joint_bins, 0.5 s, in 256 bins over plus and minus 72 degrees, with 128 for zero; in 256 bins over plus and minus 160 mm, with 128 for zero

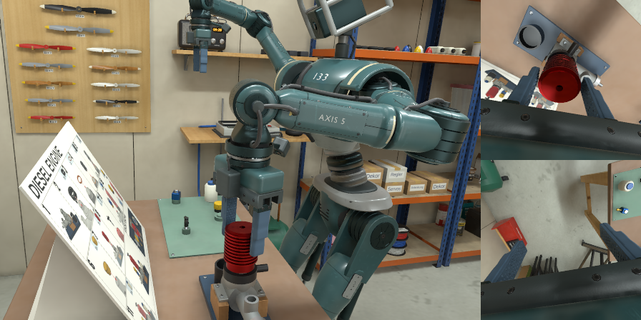R joints -18 135 41 99 135 -95 35, 387 -277 368, 0 0 -100, 0 100 0, 110. L joints 78 72 -70 82 87 -97 29, 462 487 138, 1 -3 -100, -35 94 -3, 62. Torso joints 429. Base. Camera 630 991 403, -29 -92 -26, -96 29 5

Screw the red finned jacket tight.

128 128 128 128 128 128 128 255 128 128 128 128 128 128 234 144 128 128 128 128
